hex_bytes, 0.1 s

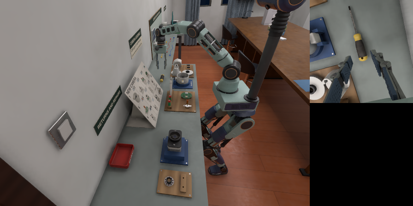R 15 610 1313, -3 98 -18, -98 1 18, 50. Base. Camera 731, -4 61 79, 100 7 0

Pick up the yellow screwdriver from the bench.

800800800800800800A2B800800800
